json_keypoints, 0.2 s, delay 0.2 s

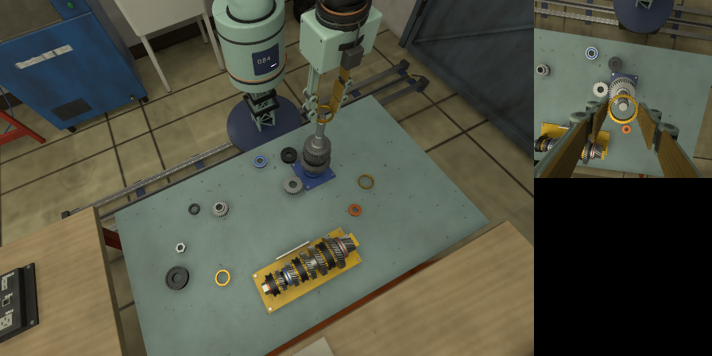R 654 -76 1091, 0 0 -100, 0 100 0, 56. Camera 1006 -376 1618, -42 14 -90, 45 89 -7
{"arm": {"points": [654.3, -76.7, 1210.9, 654.3, -114.2, 1090.8, 654.1, -38.6, 1090.9]}}

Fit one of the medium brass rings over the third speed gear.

{"arm": {"points": [654.7, -76.3, 1201.8, 654.5, -108.7, 1081.9, 654.3, -44.0, 1081.8]}}
